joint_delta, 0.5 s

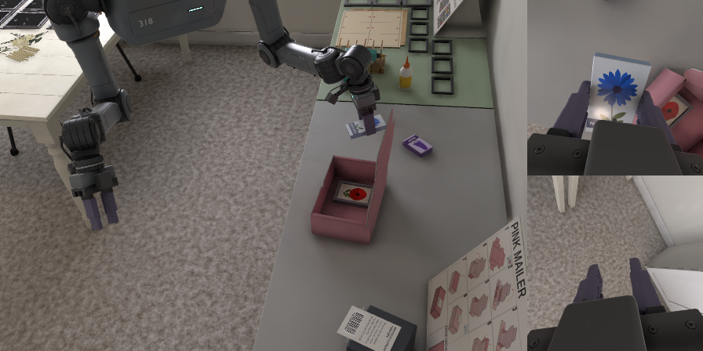R joints -5 -5 13 127 -6 -87 -48, 471 -317 219, 56 -7 -82, 51 -76 42, 36. L joints -13 9 18 121 24 -104 40, 340 439 133, 10 14 -99, 97 -22 7, 57. Torso joints 608. Base. Camera 1430 -184 1131, -70 19 -68, 35 93 -10

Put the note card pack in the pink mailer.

L646537304379437499562489 B500500500
